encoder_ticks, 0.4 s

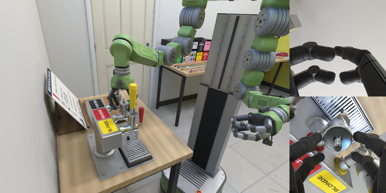R joints -5 27 40 43 124 143 3, 626 -151 242, 0 0 -100, -59 81 0, 46, tips 18 -31 146, 18 31 146, -18 30 146, -18 -31 146. L joints 40 -6 -10 126 93 -79 -152, 522 282 292, 92 -36 -16, 40 85 35, 0, tips 0 0 147, 18 -11 108, -18 -11 108, -18 11 108. Torso joints 836. Base. Camera 1010 352 605, -64 -62 -45, -71 70 4
1993,2360,2503,2537,3461,3670,2078,46,18,-31,146,18,31,146,-18,30,146,-18,-31,146,2502,1985,1934,3478,3102,1145,324,0,0,0,147,18,-11,108,-18,-11,108,-18,11,108,836,0,0,2048

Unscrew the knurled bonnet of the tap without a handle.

2012,2399,2396,2632,3411,3733,2610,45,18,-31,146,18,31,146,-18,29,146,-18,-30,146,2502,1985,1934,3478,3103,1145,324,0,0,0,147,18,-12,109,-18,-12,108,-18,11,109,836,0,0,2048
